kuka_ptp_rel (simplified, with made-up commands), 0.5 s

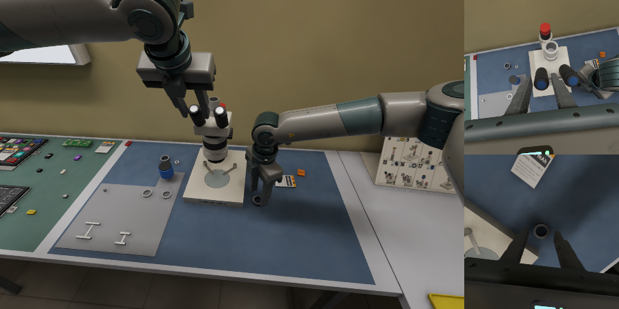R joints 97 20 -109 102 -87 72 -39, 567 -42 36, 0 0 -100, -87 -50 0, 56. L joints 115 37 -87 122 87 -91 84, 578 137 329, 50 -1 -87, -2 -100 0, 43. Torso joints 600. Base. Camera 140 8 580, 75 7 -66, 9 -100 0

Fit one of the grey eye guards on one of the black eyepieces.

R: PTP_REL {A1 -1.63, A2 -0.22, A3 -0.68, A4 -0.52, A5 -1.67, A6 -0.93, A7 0.21}
L: PTP_REL {A1 0.01, A2 0.07, A3 0.02, A4 0.05, A5 0.01, A6 -0.01, A7 -0.02}
